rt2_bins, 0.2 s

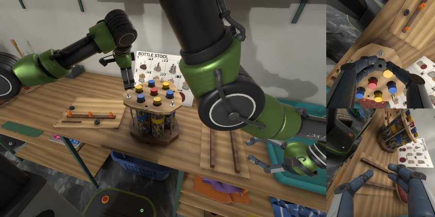R 231 -566 178, 41 74 -54, 63 19 75, 32, tips 0 -25 145, 12 24 147, -12 24 147. L 366 -69 279, -1 -1 -100, 80 60 -2, 18, tips 0 20 144, 12 -14 146, -12 -17 146. Base. Camera -124 -343 604, 74 18 -64, 24 -97 0

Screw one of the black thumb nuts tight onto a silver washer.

0 128 128 128 128 128 128 191 128 128 128 128 128 128 128 128 128 126 130 118 128 128 128 249 128 128 128 128 128 128 128 128 128 128 128 128
